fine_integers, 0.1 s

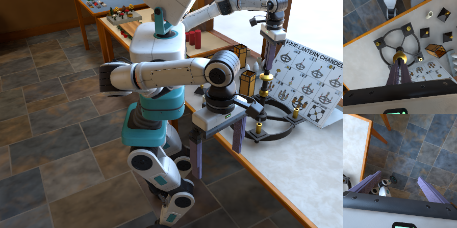R 234 -619 1145, 0 0 -100, -77 -64 0, 128. L 493 3 1084, 0 0 -100, -23 97 0, 7. Base. Camera 171 -1184 1701, -7 81 -59, 100 5 -5
23371,-61914,114465,-28465,13273,-3,12800,49333,282,108384,-3661,31202,-13,720,0,0,0

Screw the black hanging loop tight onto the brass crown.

23386,-61907,114479,-28467,13272,1,12800,49466,338,108388,3870,31178,-11,0,-19,2,-1
